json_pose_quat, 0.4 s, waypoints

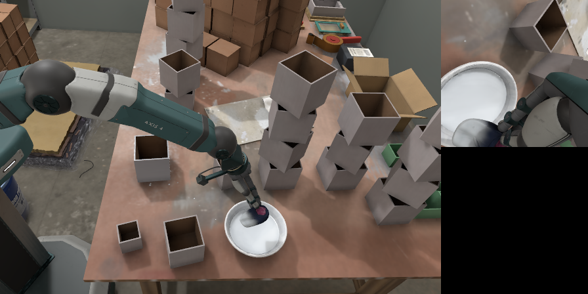R 716 351 948, 70 -28 -66, -22 79 -57, 0, tips 12 36 124, 23 45 124, 5 49 126. Base. Camera 780 -154 1709, -23 63 -74, 91 42 8
{"arm": {"position": [0.716, 0.351, 0.948], "rotation": [0.334, -0.215, 0.886, -0.240], "gripper": 0.000, "thumb": [0.012, 0.036, 0.124], "index": [0.023, 0.045, 0.124], "middle": [0.005, 0.049, 0.126]}, "base": [0.000, 0.000, 0.000]}

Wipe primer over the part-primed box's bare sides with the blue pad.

{"arm": {"position": [0.757, 0.351, 0.935], "rotation": [0.345, -0.185, 0.890, -0.236], "thumb": [0.017, 0.053, 0.118], "index": [0.020, 0.038, 0.121], "middle": [0.004, 0.042, 0.122]}}
